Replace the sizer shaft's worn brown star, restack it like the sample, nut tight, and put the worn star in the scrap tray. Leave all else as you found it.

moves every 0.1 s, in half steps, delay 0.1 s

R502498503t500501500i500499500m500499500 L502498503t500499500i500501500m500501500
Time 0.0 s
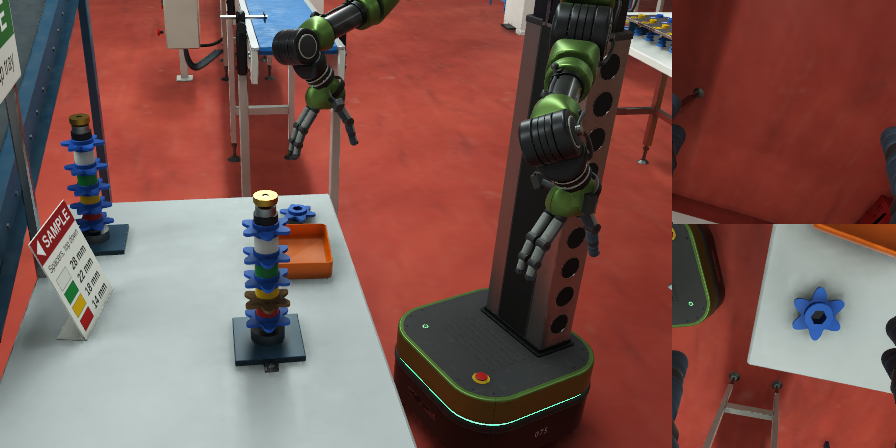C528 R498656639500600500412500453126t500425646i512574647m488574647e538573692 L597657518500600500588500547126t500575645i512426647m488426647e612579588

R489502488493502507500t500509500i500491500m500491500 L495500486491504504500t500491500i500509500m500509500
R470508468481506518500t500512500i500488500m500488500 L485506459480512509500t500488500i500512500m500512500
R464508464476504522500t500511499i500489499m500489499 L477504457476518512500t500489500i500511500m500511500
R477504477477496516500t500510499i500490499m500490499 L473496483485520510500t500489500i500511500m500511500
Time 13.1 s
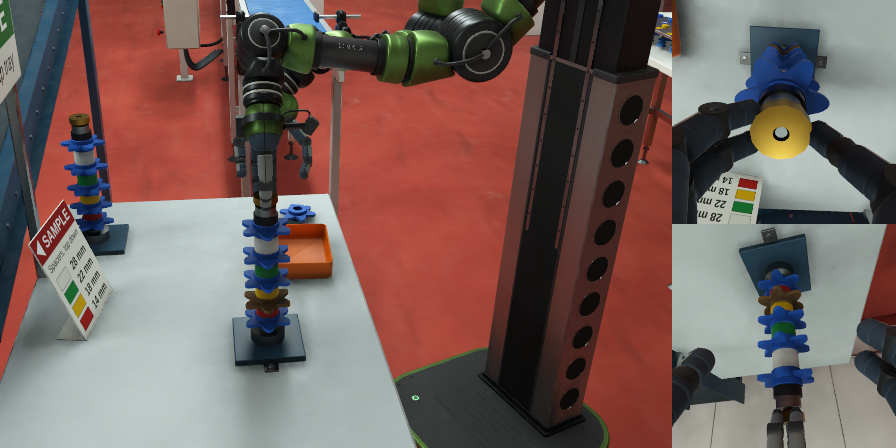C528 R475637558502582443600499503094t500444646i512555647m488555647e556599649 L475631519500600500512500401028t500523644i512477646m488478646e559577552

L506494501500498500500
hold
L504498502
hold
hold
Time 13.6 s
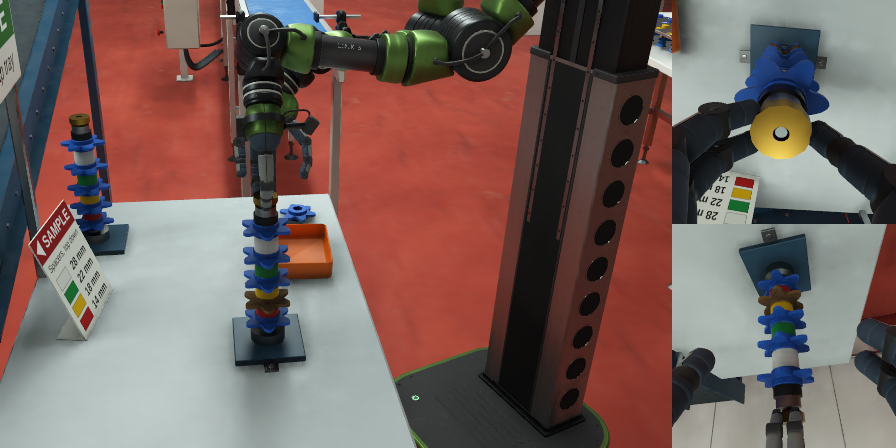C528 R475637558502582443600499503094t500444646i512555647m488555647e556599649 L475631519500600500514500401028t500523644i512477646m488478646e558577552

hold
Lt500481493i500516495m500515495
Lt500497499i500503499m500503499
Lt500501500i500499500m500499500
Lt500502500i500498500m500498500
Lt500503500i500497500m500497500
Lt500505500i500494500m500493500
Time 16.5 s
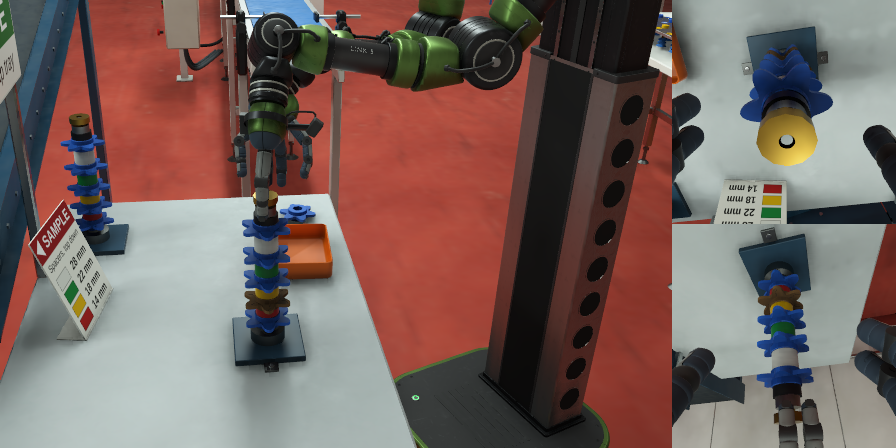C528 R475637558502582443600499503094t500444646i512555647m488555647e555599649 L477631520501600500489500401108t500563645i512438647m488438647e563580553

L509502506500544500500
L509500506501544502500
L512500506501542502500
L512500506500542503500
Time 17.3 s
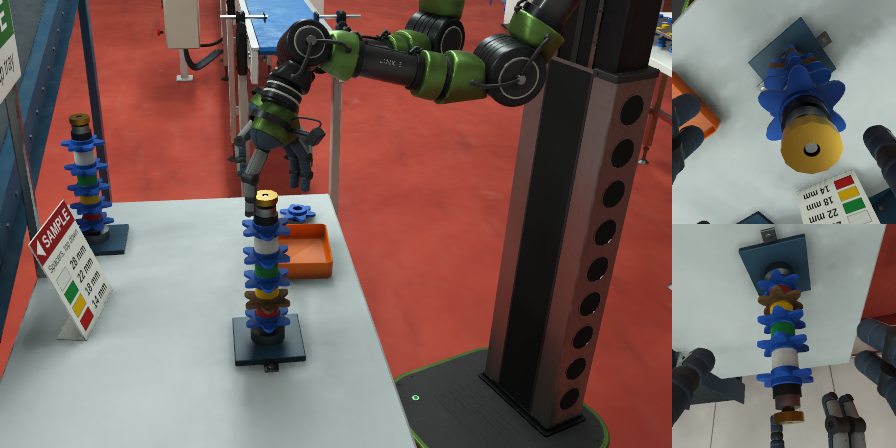C528 R476637558502582443600499503094t500444646i512555647m488555647e555599649 L479632522500600500440500420108t500563645i512438647m488438647e574588554

L509502506500538500500
L508500504500530500500
L514500502501520502500
L530498501501512502500
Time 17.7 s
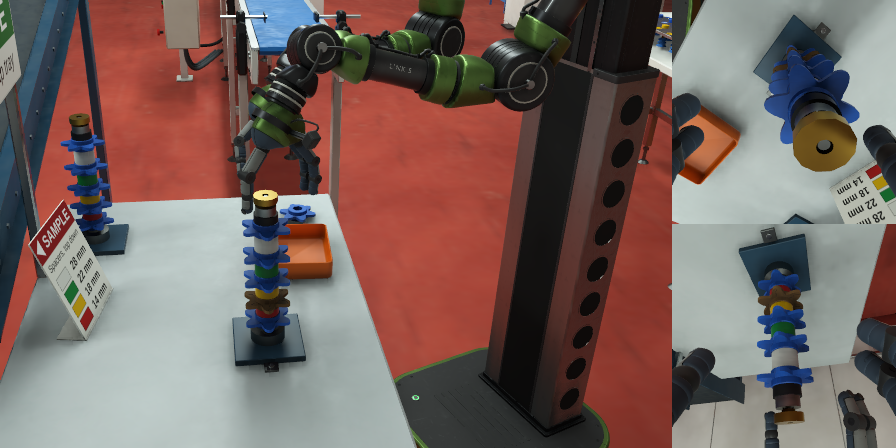C528 R475637558502582443600499503094t500444646i512555647m488555647e555599649 L480633523500600499424500435108t500563645i512438647m488438647e577589554

L546498500
L553498499
L551498506
L543498519
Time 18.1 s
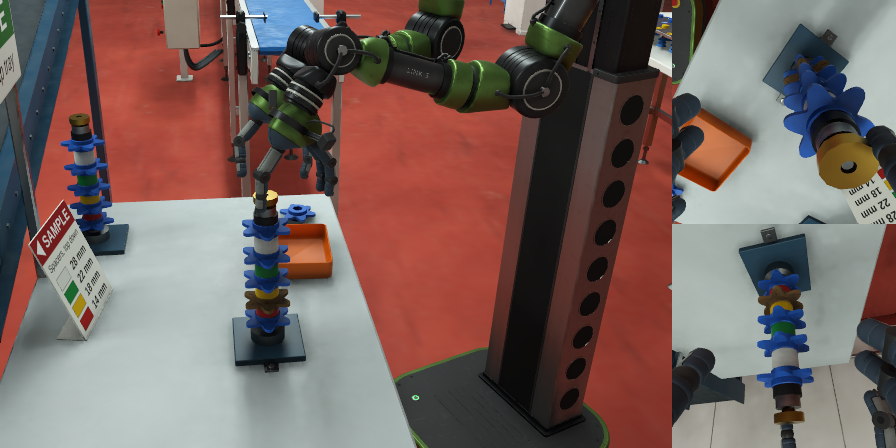C528 R475637558502582443600499503094t500444646i512555647m488555647e555599649 L488633523500600500422500438110t500565645i512438647m488438647e584592554

L532500532
L517500542t500496502
L502498548
L484498547t500496502
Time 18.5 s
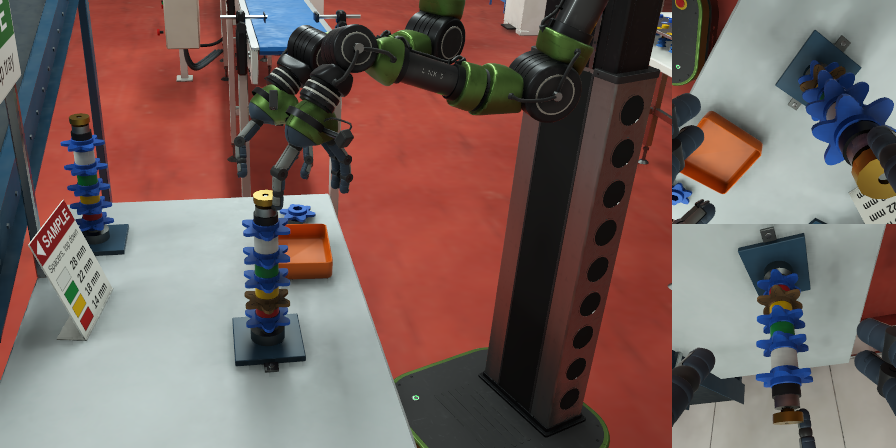C528 R476637558502582443600499503094t500444646i512555647m488555647e555599649 L493633527500600499423500437109t500565645i512438647m488438647e589595556

L469498546t500498500
L458500534
L452498519t500507498
L451498500500502500500t500510498
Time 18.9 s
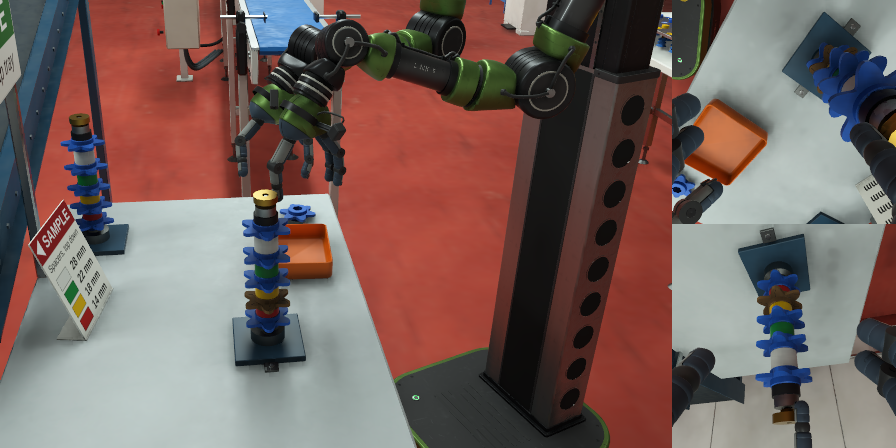C528 R476637558502582443600499503094t500444646i512555647m488555647e555599649 L489633534500600500422500437099t500554647i512438647m488438647e587594558

L459496483t500512497
L470496465t500513497
L488496455t500511497
L504498453t500508498
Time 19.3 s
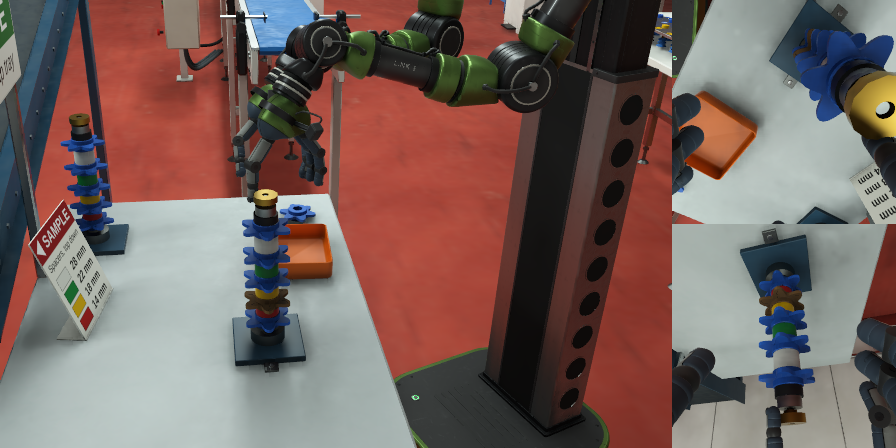C528 R475637558502582443600499503094t500444646i512555647m488555647e555599649 L482633532500600500421500438109t500564645i512438647m488438647e581591557

L517496459t500503499
L526496465
L532496476t500495501
L540500487t500494502
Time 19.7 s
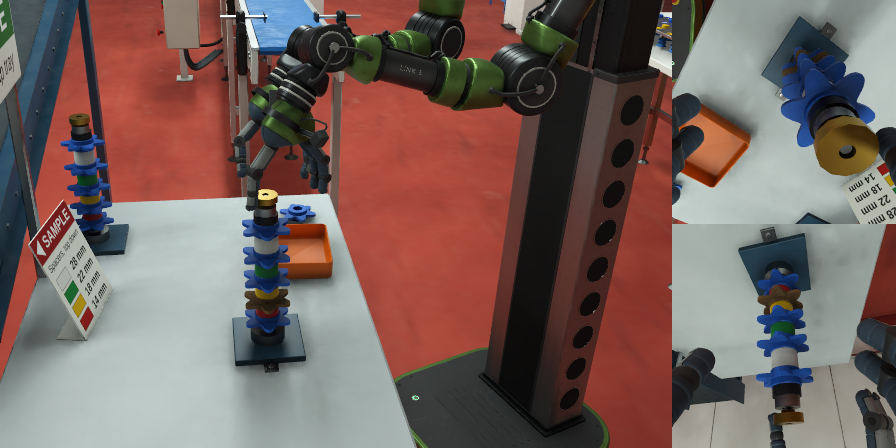C528 R476637558502582443600499503094t500444646i512555647m488555647e555599649 L485632524500600500422500438114t500569644i512438647m488438647e581591554

L542500500
L539500517t500497501
L532498532t500495501
L517498542t500496501
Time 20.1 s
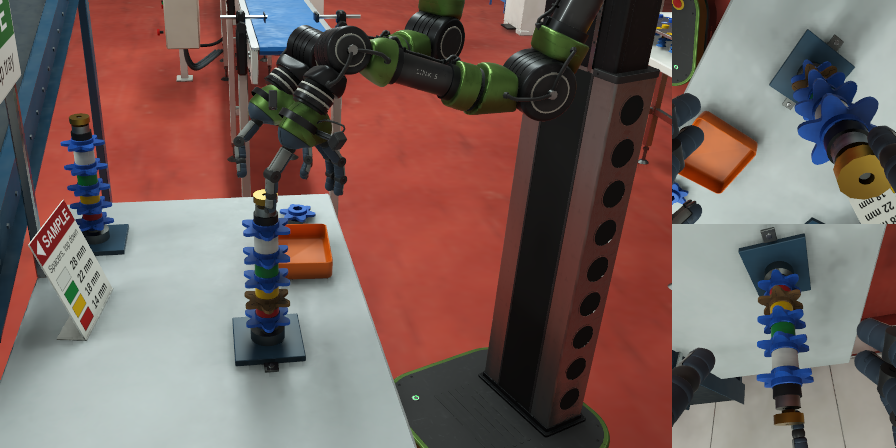C528 R475637558502582443600499503094t500444646i512555647m488555647e555599649 L491633524500600500422500437111t500566645i512438647m488438647e587594555

L502498548t500495501
L484498547t500496501
L470498545
L460498533t500504500
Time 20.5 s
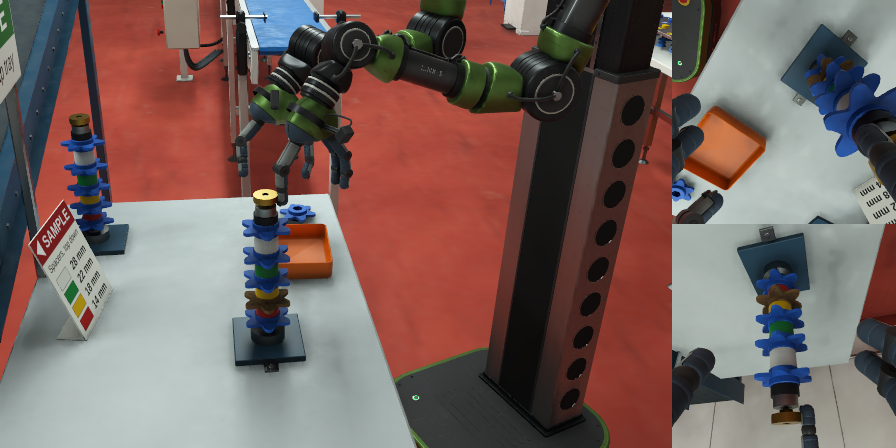C528 R476637558502582443600500503094t500444646i512555647m488555647e555599649 L493632531500600500423500436101t500556647i512438647m488438647e589595557

L454498518t500507499
L451498500t500510498
L459496483t500512498
L470496465t500513497
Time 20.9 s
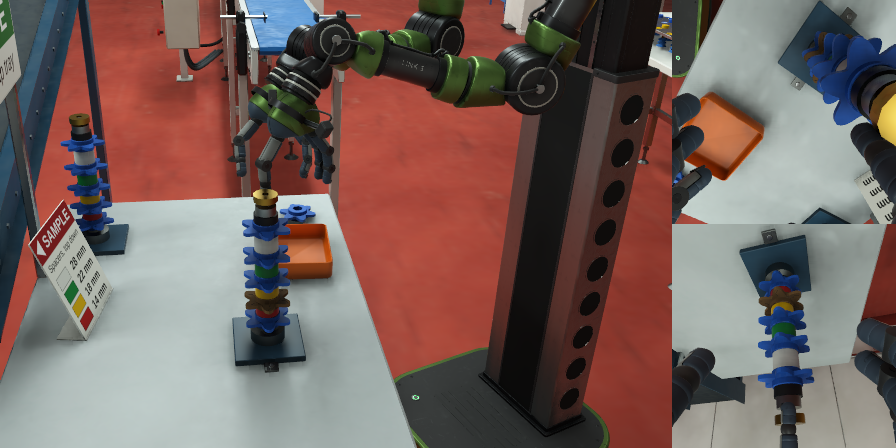C528 R475637559502582443600499503094t500444646i512555647m488555647e555599649 L483633535500600500421500438103t500558647i512438647m488438647e582592557

L488496455t500511497
L504498453t500508497
L517498459t500503499
L528498466t500499500
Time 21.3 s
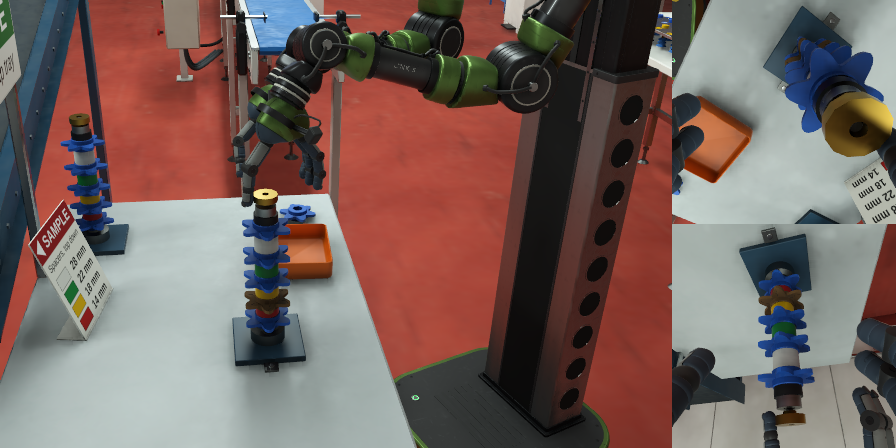C528 R475637558502582443600499503094t500444646i512555647m488555647e555599649 L482633527500600500422500438114t500569644i512438647m488438647e580591555

L533496474t500495502
L540498487t500494502
L542498500
L539500517t500496501
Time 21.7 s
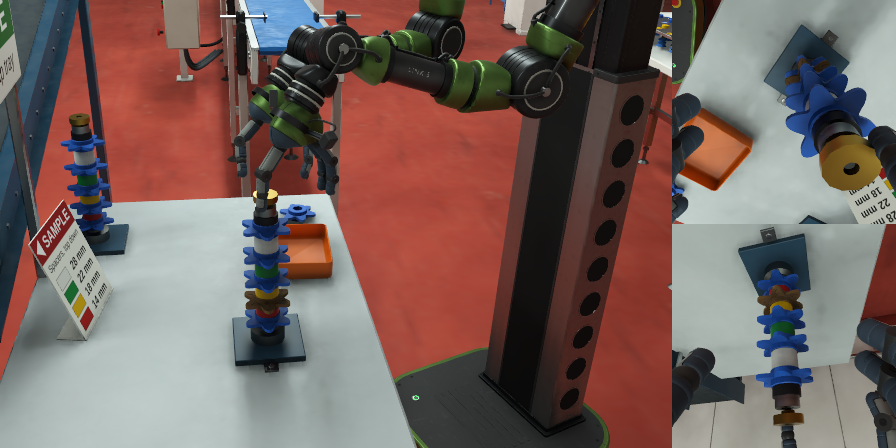C528 R476637558502582443600499503094t500444646i512555647m488555647e555599649 L488632523500600500422500438112t500567645i512438647m488438647e584592554

L532500532
L517498542t500496501
L502498548
L484498547
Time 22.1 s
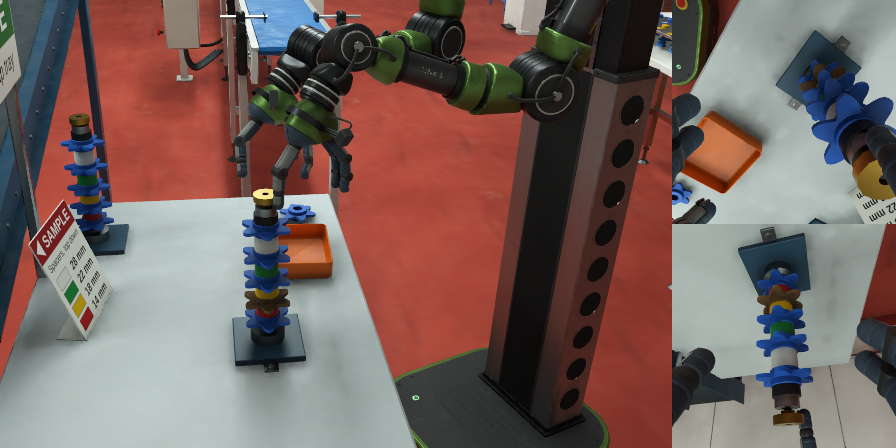C528 R476637558502582443600499503094t500444646i512555647m488555647e555599649 L493632527500600500423500437108t500563646i512438647m488438647e589595556

L477498540
L478498525t500503499
Lt500507498
L492498503t500508498
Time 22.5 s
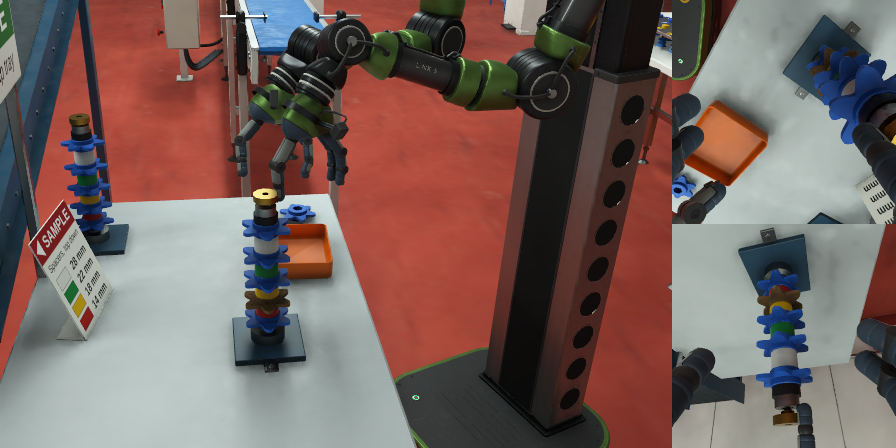C528 R476637558502582443600499503094t500444646i512555647m488555647e555599649 L491632533500600500422500437100t500555647i512438647m488438647e588594558

Lt500510498
Lt500512497
Lt500513497
L488496501t500514497
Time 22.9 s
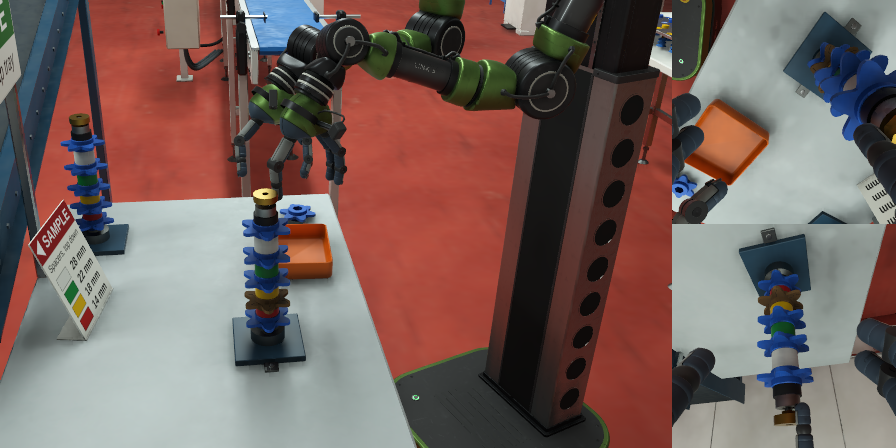C528 R476637558502582443600499503094t500444646i512555647m488555647e555599649 L491632534500600500422500438102t500557647i512438647m488438647e588594558

L473496504t500514496
L461496500t500515496
L453496489
L459496473t500516495
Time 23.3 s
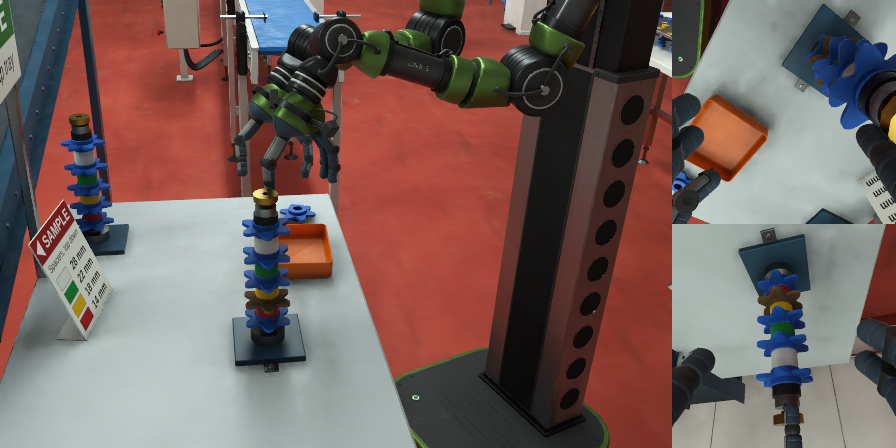C528 R476637559502582443600499503094t500444646i512555647m488555647e555598649 L485632535500600500421500438105t500560646i512438647m488438647e583593558

L471498459t500515495
L491498452
L507498458t500498501
L519496465t500491503
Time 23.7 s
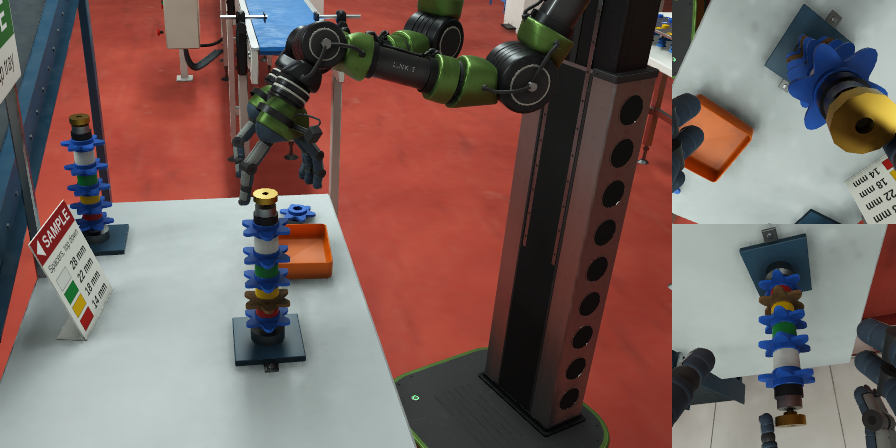C528 R475637558502582443600499503094t500444646i512555647m488555647e555599649 L482632527500600500422500438119t500574642i512438647m488438647e580591555

L528496471t500490504
L534496479t500493502
L541498489t500495502
L542500505t500495501
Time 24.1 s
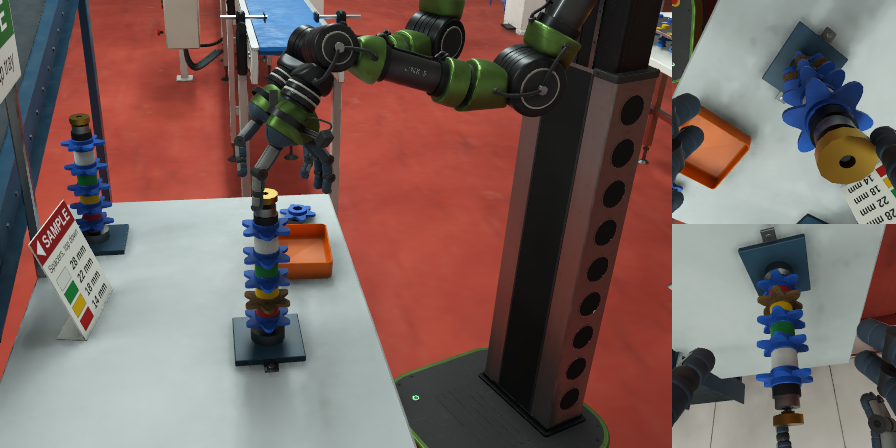C528 R476637558502582443600499503094t500444646i512555647m488555647e555599649 L486632523500600500422500438112t500567645i512438647m488438647e582592554

L538498520t500495501
L528500534
L516498545t500495501
L499498547t500495501
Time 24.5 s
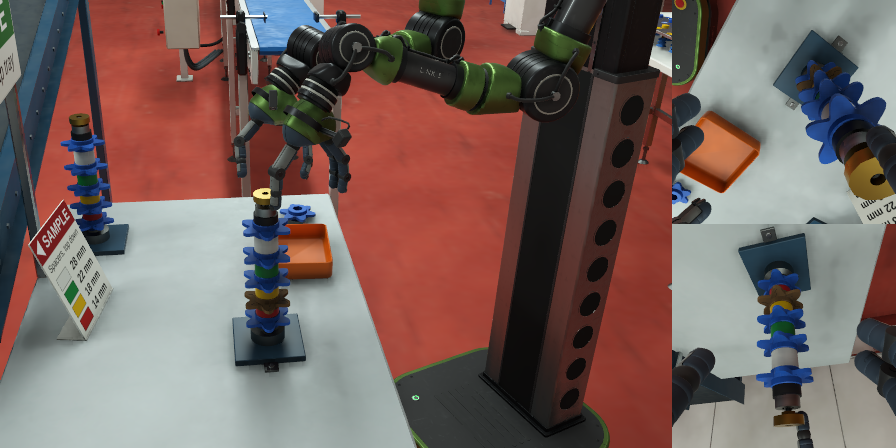C528 R476637558502582443600499503094t500444646i512555647m488555647e555599649 L493632526500600500422500437109t500564645i512438647m488438647e589594556

L482498547
L469498539
L458498531t500504500
L454498515t500508499
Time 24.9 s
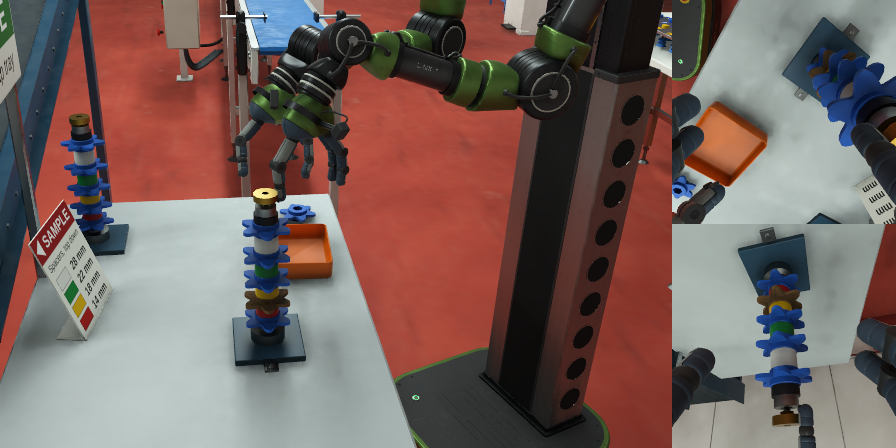C528 R476637558502582443600499503094t500444646i512555647m488555647e555599649 L491632533500600500422500437099t500554647i512438647m488438647e588594557

L454498498t500511498
L461498479t500512498
L474498462t500513497
L490498454t500512497
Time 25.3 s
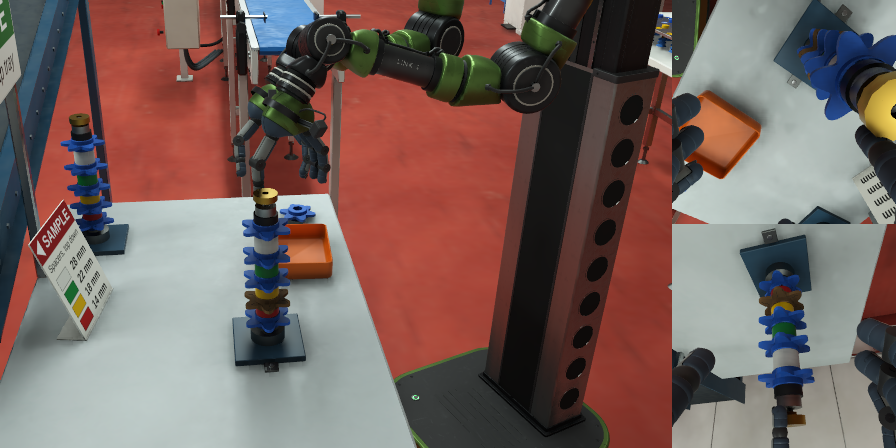C528 R475637559502582443600499503094t500444646i512555647m488555647e555599649 L482632533500600500421500438107t500562646i512438647m488438647e580591557

L506498452
L519496457
L528496466t500498500
L536496478t500495501
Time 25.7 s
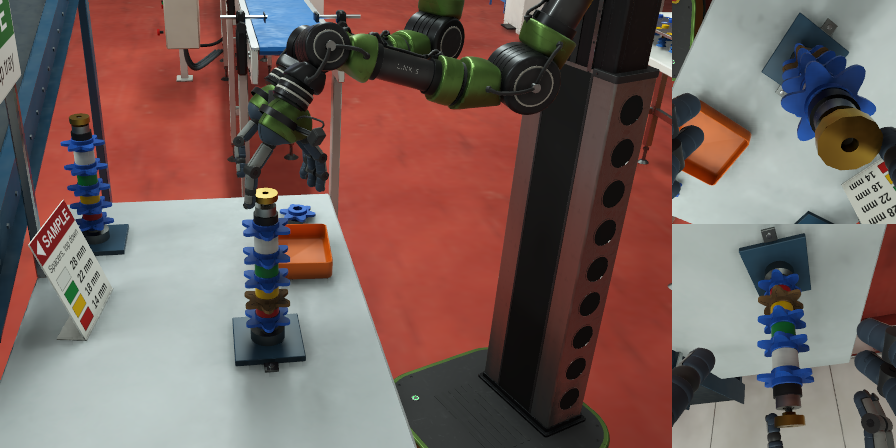C528 R476637558502582443600499503094t500444646i512555647m488555647e555599649 L484632524500600500422500438114t500569644i512438647m488438647e581591554

L542498490t500494502
L542500505t500496501
L538500520
L528500534t500496501
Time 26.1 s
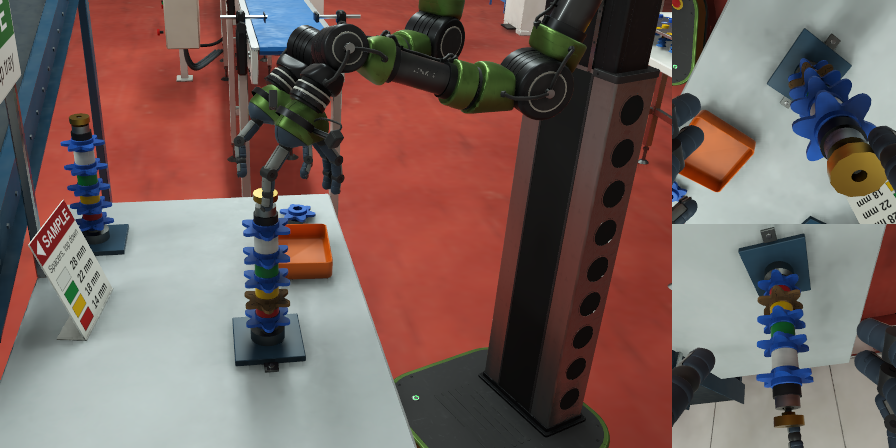C528 R475637558502582443600499503094t500444646i512555647m488555647e555599649 L490632524500600500422500438111t500566645i512438647m488438647e586593554

L514498544t500496501
L497498548
L482498547
L469498539
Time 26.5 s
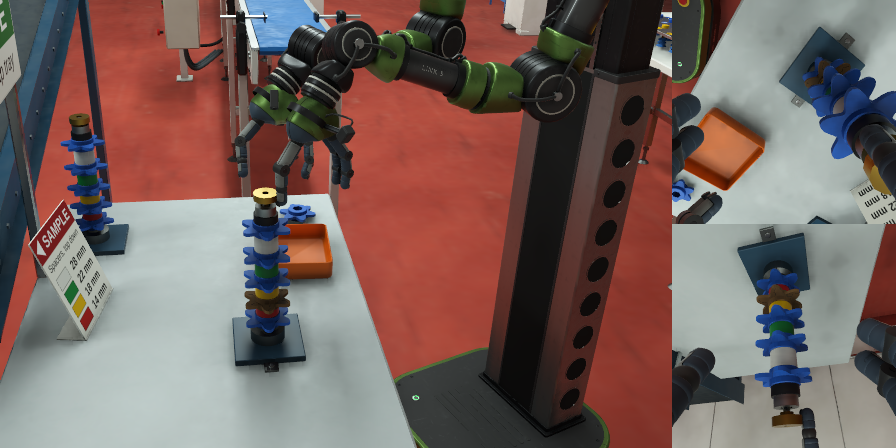C528 R476637558502582443600500503094t500444646i512555647m488555647e555599649 L493632530500600500423500436104t500559646i512438647m488438647e590595557

L457498530
L453498516t500508499
L452496497t500511498
L461496479t500512498
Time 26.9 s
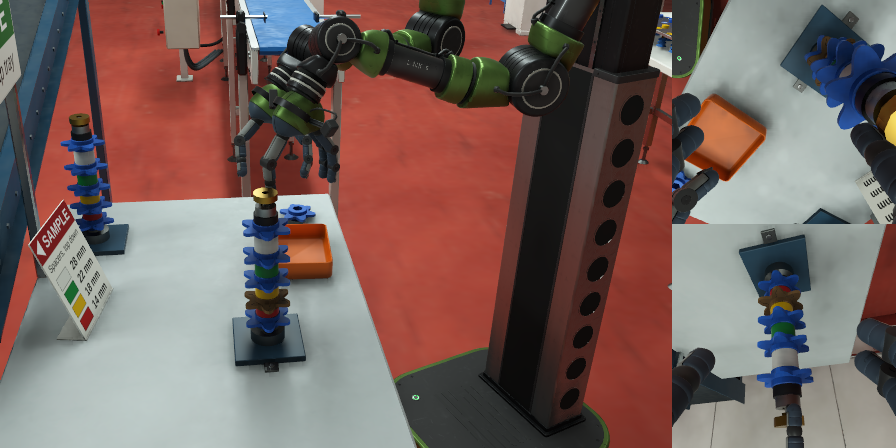C528 R475637559502582443600499503094t500444646i512555647m488555647e555598649 L486632535500600500422500438100t500555647i512438647m488438647e585593558

L474496462t500512497
L491498452t500510497
L507498454
L520498459
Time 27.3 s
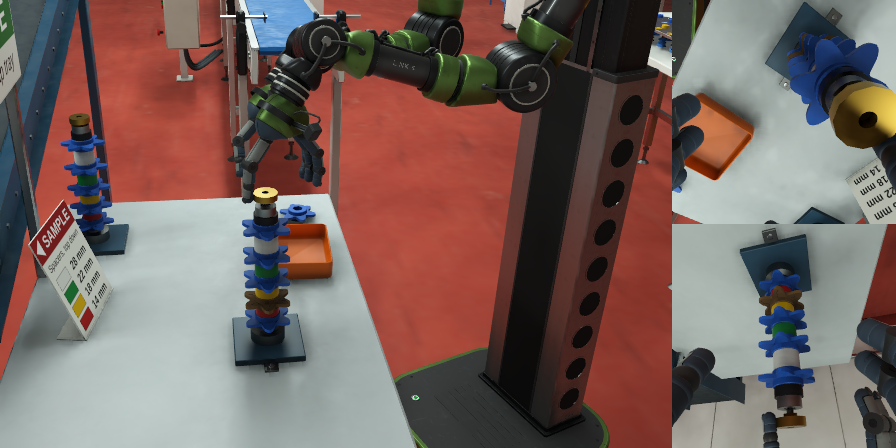C528 R475637558502582443600499503094t500444646i512555647m488555647e555599649 L481632529500600500421500438113t500568644i512438647m488438647e580591556

L529496468t500498501
L536496478t500495502
L541498489t500494502
L541500503
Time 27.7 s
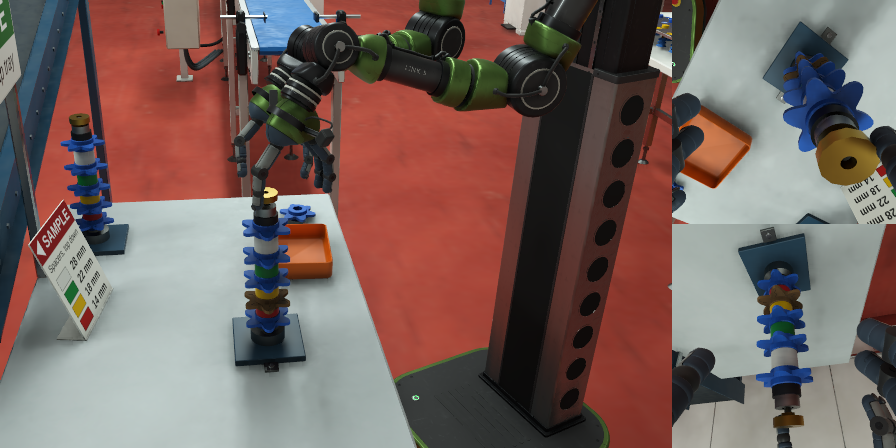C528 R476637558502582443600499503094t500444646i512555647m488555647e555599649 L488632523500600500422500438112t500567645i512438647m488438647e584593554

L538500520t500496501
L528498534t500496501
L514498544t500496501
L497498548
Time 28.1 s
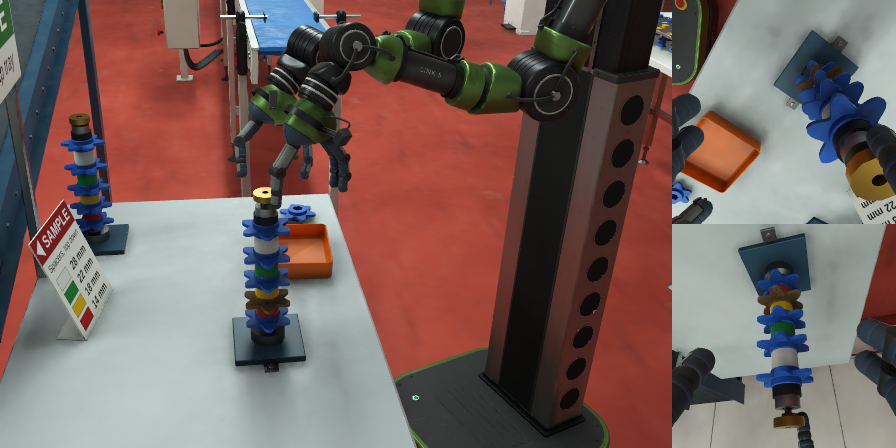C528 R476637558502582443600499503094t500444646i512555647m488555647e555599649 L493632526500600500422500437110t500565645i512438647m488438647e589594556

L482498547t500497500
L469498539
L459498529t500504499
L454498515t500507498
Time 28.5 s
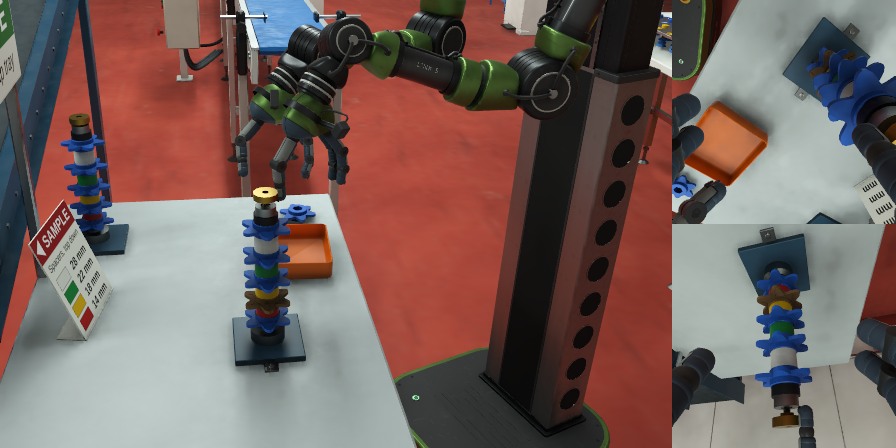C528 R476637558502582443600499503094t500444646i512555647m488555647e555599649 L491632533500600500422500437100t500555647i512438647m488438647e588594558

L453498496t500510498
L460498477t500512498
L473498461t500513497
L477496460t500511497
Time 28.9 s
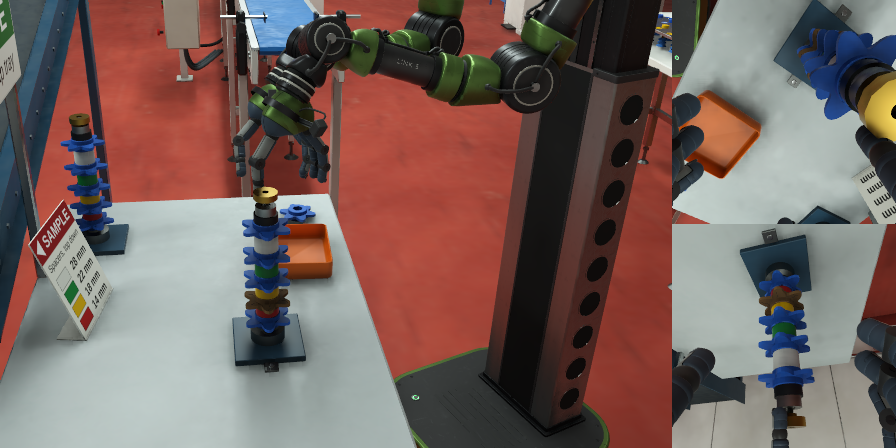C528 R475637559502582443600499503094t500444646i512555647m488555647e555599649 L483632534500600500421500438105t500560646i512438647m488438647e582592557

L472496473t500507498
L468492468
L470486443t500497501
L479482434t500495502
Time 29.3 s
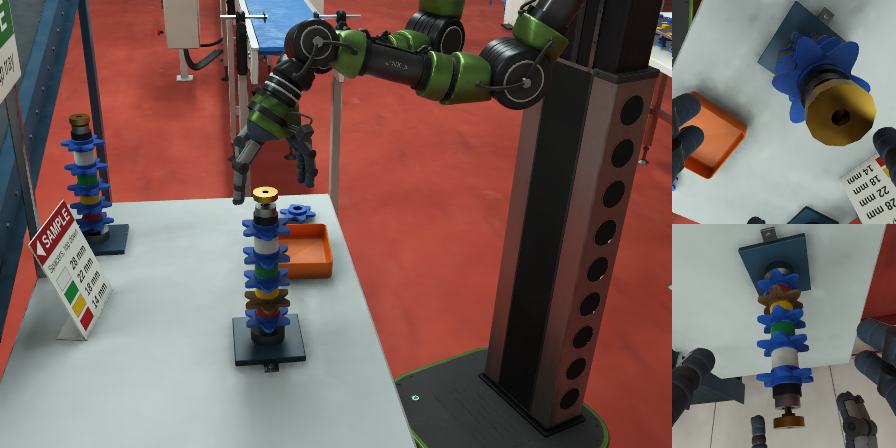C528 R476637558502582443600499503094t500444646i512555647m488555647e555599649 L477631525500600500422500438113t500569644i512438647m488438647e575588553

L490486454t500495502
Lt500497501
hold
L503498500
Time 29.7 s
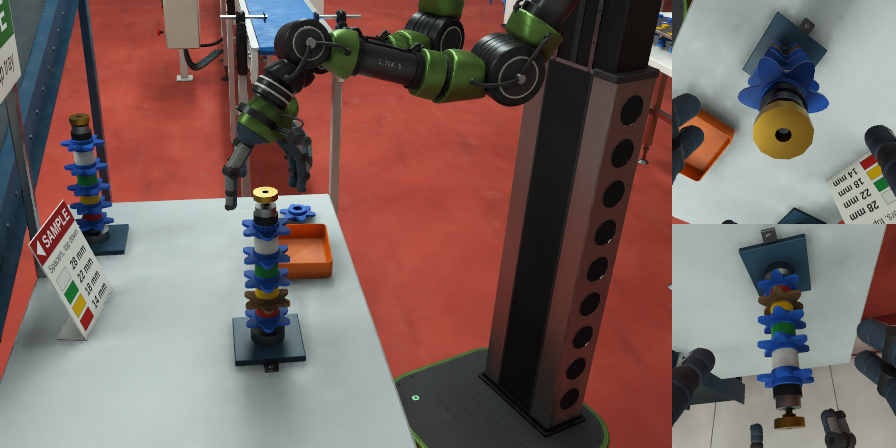C528 R475637558502582443600499503094t500444646i512555647m488555647e555599649 L475629519500600500422500438109t500564646i512438647m488438647e572586551

hold
Lt500492500i500508500m500508500
Lt500488500i500512500m500512500
Lt500488500i500512500m500512500
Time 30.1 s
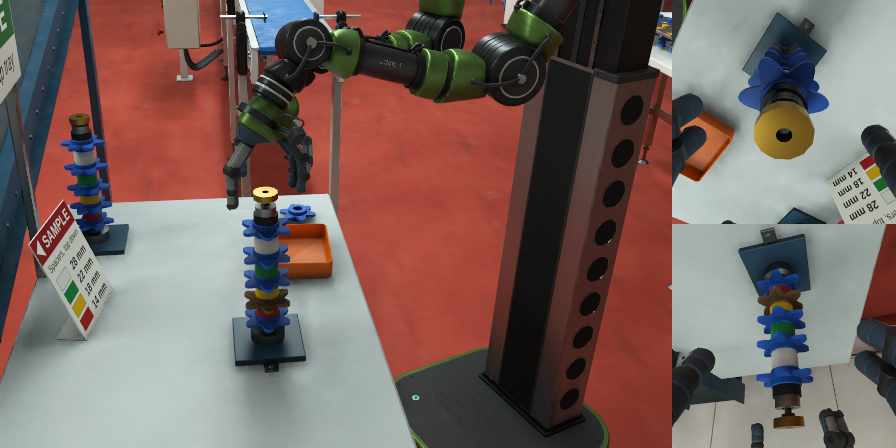C528 R476637558502582443600499503094t500444646i512555647m488555647e555599649 L475629519500600500422500438100t500559646i512442647m488442647e572586551

Lt500489500i500512500m500512500
Lt500488500i500512500m500512500
Lt500488500i500512500m500512500
Lt500488500i500512500m500512500
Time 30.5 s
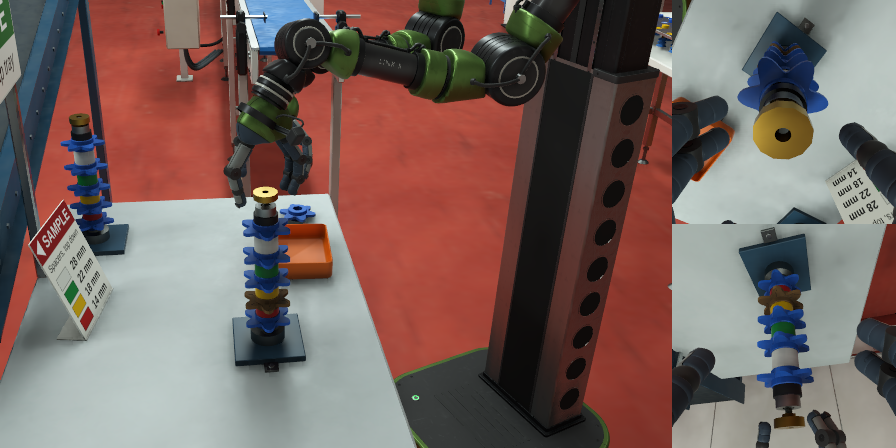C528 R475637558502582443600499503094t500444646i512555647m488555647e555599649 L475629519500600500422500438070t500544646i512457647m488458647e572586551

Lt500488500i500512500m500512500
Lt500488500i500512500m500512500
Lt500488500i500512500m500512500
Lt500494500i500504500m500504500
